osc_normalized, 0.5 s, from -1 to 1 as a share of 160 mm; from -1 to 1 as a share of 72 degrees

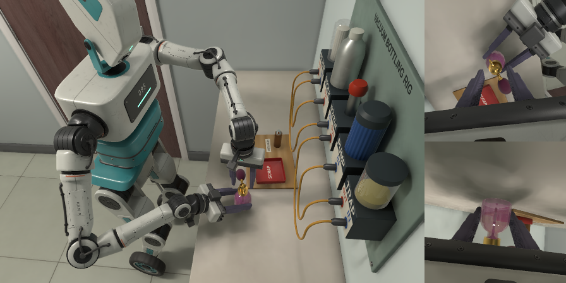R 504 -97 30, 67 57 -47, -65 76 0, 60. L 503 -99 137, 0 0 -100, -100 -2 0, 50. Base. Camera 641 -683 1012, -25 62 -74, 95 29 -8

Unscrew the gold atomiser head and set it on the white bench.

[0.000, 0.000, 0.000, 0.000, 0.000, 0.000, 0.29, -0.001, -0.001, 0.046, -0.002, 0.002, -0.773, 0.22, 0.000, 0.000, 0.000]
